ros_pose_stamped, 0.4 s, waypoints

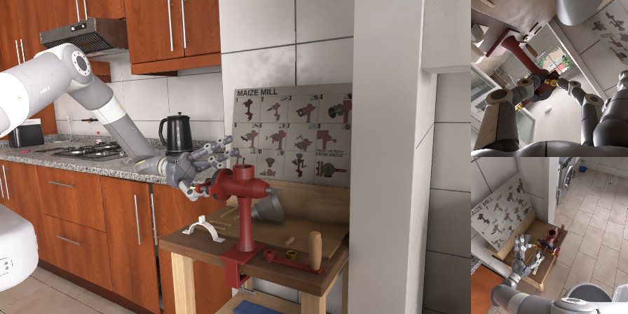R 654 26 160, 13 -98 -12, 73 2 68, 32, tips 0 -31 176, 30 125 157, 0 25 178, -30 125 157. Base. Camera 10 -628 389, 73 66 -18, 66 -75 -4
pose: {position: {x: 0.6538, y: 0.0257, z: 0.1604}, orientation: {x: 0.665, y: 0.342, z: -0.223, w: 0.626}}
gripper: {position: 0.0325}
thumb: {thumb_x: 0.0000, thumb_y: -0.0307, thumb_z: 0.1757}
index: {index_x: 0.0303, index_y: 0.1245, index_z: 0.1567}
middle: {middle_x: 0.0000, middle_y: 0.0251, middle_z: 0.1779}
ring: {ring_x: -0.0303, ring_y: 0.1248, ring_z: 0.1569}
base: {forward: 0.0000, left: 0.0000, turn_left: 0.000}

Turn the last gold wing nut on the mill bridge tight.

pose: {position: {x: 0.6559, y: 0.0243, z: 0.1650}, orientation: {x: 0.592, y: 0.423, z: -0.326, w: 0.604}}
gripper: {position: 0.0054}
thumb: {thumb_x: 0.0000, thumb_y: -0.0181, thumb_z: 0.1726}
index: {index_x: 0.0303, index_y: 0.1174, index_z: 0.1629}
middle: {middle_x: 0.0000, middle_y: 0.0067, middle_z: 0.1719}
ring: {ring_x: -0.0303, ring_y: 0.1176, ring_z: 0.1631}
base: {forward: -0.0001, left: 0.0000, turn_left: 0.000}
